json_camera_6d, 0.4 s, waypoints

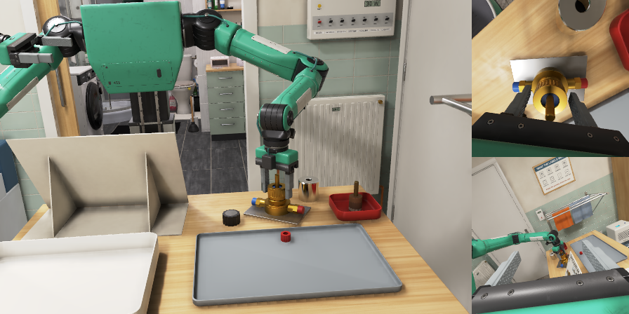R -432 -261 1057, 100 4 -3, -5 53 -85, 110. L 114 94 1201, 5 95 32, 75 18 -64, 67. Base. Camera 551, -4 -94 -32
{"right": {"position": [-0.432, -0.261, 1.057], "rotation": [0.017, -0.846, -0.534, -0.051, 0.532, -0.845], "gripper": 0.110}, "left": {"position": [0.114, 0.094, 1.201], "rotation": [0.662, -0.270, 0.700, 0.748, 0.177, -0.639], "gripper": 0.067}, "base": [0.000, 0.000, 0.000]}

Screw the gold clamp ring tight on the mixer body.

{"right": {"position": [-0.433, -0.261, 1.058], "rotation": [0.016, -0.846, -0.533, -0.051, 0.532, -0.845], "gripper": 0.110}, "left": {"position": [0.114, 0.093, 1.201], "rotation": [0.663, -0.269, 0.699, 0.747, 0.178, -0.640], "gripper": 0.027}, "base": [0.000, 0.000, -0.001]}
